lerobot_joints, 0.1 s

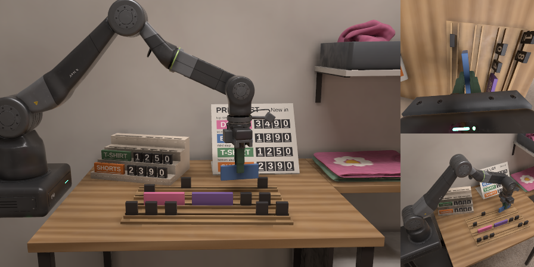R joints 0 58 57 0 65 -7, 709 -68 893, 1 0 -100, 12 -99 0, 11. Torso joints 465. Base. Camera 572 -1167 1225, 2 98 -20, 100 -3 -1
{"j1.pos": 0.2, "j2.pos": 58.2, "j3.pos": 56.5, "j4.pos": -0.1, "j5.pos": 64.7, "j6.pos": -6.9, "grip.pos": 10, "t1.pos": 464.9, "forward.pos": 0.0, "left.pos": 0.0, "turn_left.pos": 0.0}

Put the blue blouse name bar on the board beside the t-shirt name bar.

{"j1.pos": -2.8, "j2.pos": 52.0, "j3.pos": 66.2, "j4.pos": 0.0, "j5.pos": 61.3, "j6.pos": -20.5, "grip.pos": 0, "t1.pos": 464.9, "forward.pos": -0.1, "left.pos": 0.1, "turn_left.pos": 0.0}
